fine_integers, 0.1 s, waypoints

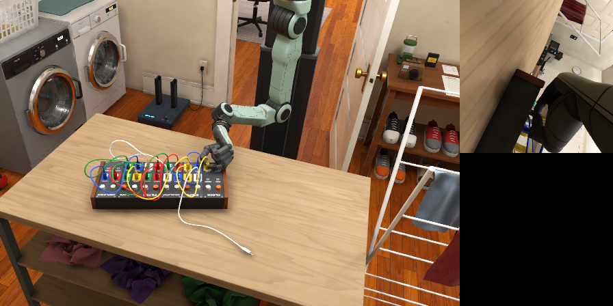R 592 -141 74, 89 -39 -24, 41 91 4, 0, tips 20 44 128, 25 66 132, 8 54 75, -13 52 67. Base. Camera 1662 220 993, -77 -20 -60, -30 95 6
59239,-14083,7449,4044,17707,-2624,0,2000,4360,12850,2455,6590,13182,811,5364,7548,-1339,5210,6728,0,0,0

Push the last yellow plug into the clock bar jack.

59194,-14194,6306,4039,17803,-2631,46,2644,6824,11314,3043,4079,11321,813,5366,7541,-1337,5126,6767,2,0,2
